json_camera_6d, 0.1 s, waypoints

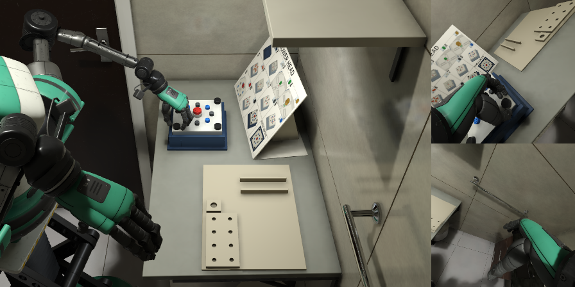R -150 139 733, -1 72 69, 98 14 -13, 96, tips 15 -12 123, 21 106 124, 4 106 125, -13 107 122, -28 104 102. L -133 -66 1602, -2 72 69, -96 -20 18, 33, tips 15 -23 125, 24 -70 125, 6 -70 125, -10 -40 65, -21 -38 59. Base. Camera 1154, 1 -72 -69
{"right": {"position": [-0.150, 0.139, 0.733], "rotation": [0.189, -0.676, 0.712, 0.982, 0.137, -0.130], "gripper": 0.096, "thumb": [0.015, -0.012, 0.123], "index": [0.021, 0.106, 0.124], "middle": [0.004, 0.106, 0.125], "ring": [-0.013, 0.107, 0.122], "little": [-0.028, 0.104, 0.102]}, "left": {"position": [-0.133, -0.066, 1.602], "rotation": [-0.267, 0.660, -0.702, -0.963, -0.198, 0.180], "gripper": 0.033, "thumb": [0.015, -0.023, 0.125], "index": [0.024, -0.070, 0.125], "middle": [0.006, -0.070, 0.125], "ring": [-0.010, -0.040, 0.065], "little": [-0.021, -0.038, 0.059]}, "base": [0.000, 0.000, 0.000]}

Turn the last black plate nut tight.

{"right": {"position": [-0.151, 0.140, 0.733], "rotation": [0.191, -0.675, 0.712, 0.982, 0.138, -0.132], "gripper": 0.096, "thumb": [0.015, -0.012, 0.123], "index": [0.021, 0.106, 0.124], "middle": [0.004, 0.106, 0.125], "ring": [-0.013, 0.107, 0.122], "little": [-0.028, 0.104, 0.102]}, "left": {"position": [-0.133, -0.066, 1.603], "rotation": [-0.276, 0.661, -0.698, -0.961, -0.204, 0.187], "gripper": 0.024, "thumb": [0.015, -0.029, 0.125], "index": [0.023, -0.065, 0.125], "middle": [0.006, -0.065, 0.125], "ring": [-0.010, -0.039, 0.065], "little": [-0.021, -0.039, 0.060]}, "base": [0.000, 0.000, 0.000]}
